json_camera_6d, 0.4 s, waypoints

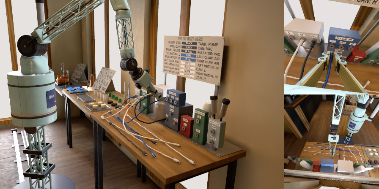R 118 22 1644, 60 62 52, 50 21 -84, 13. Base. Camera 639, 2 -97 -24
{"arm": {"position": [0.118, 0.022, 1.644], "rotation": [0.626, -0.759, 0.182, 0.502, 0.214, -0.838], "gripper": 0.013}, "base": [0.000, 0.000, 0.000]}

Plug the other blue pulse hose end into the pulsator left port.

{"arm": {"position": [0.127, 0.017, 1.650], "rotation": [0.618, -0.762, 0.191, 0.517, 0.211, -0.829], "gripper": 0.000}, "base": [0.000, 0.000, 0.000]}
